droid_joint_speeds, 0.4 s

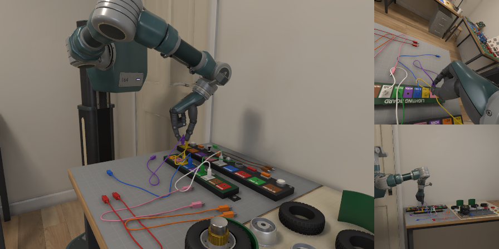R joints 104 25 -118 97 -69 103 25, 453 -125 104, 6 -7 -100, -73 -68 0, 0, tips 15 37 124, 16 58 125, 7 45 63, -10 43 56, -22 42 51. Torso joints 638. Base. Camera 810 -708 293, -50 84 -21, 86 52 3

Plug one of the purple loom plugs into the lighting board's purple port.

[0.08, -0.18, -0.15, 0.10, -0.51, -0.02, -0.13, 1.00, 0.000, 0.002, -0.002, 0.000, -0.001, -0.002, 0.000, 0.000, 0.000, 0.000, 0.000, 0.000, 0.000, 0.000, 0.000, 0.000, 0.000, 0.000, 0.000]
